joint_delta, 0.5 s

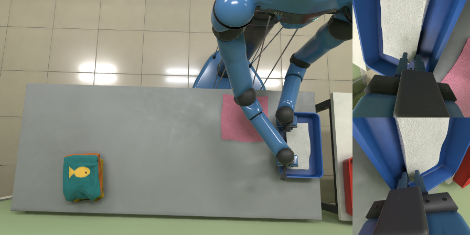R joints -32 34 60 17 -71 -147, 584 174 38, 17 43 -89, 2 90 44, 21. L joints -24 -7 115 -28 -109 12, 391 185 38, 14 43 -89, -2 -90 -43, 22. Torso joints 652. Base. Camera 580 -413 1452, -17 1 -99, 1 100 1

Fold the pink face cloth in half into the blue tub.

R502497549482446512501 L491503541504472495500
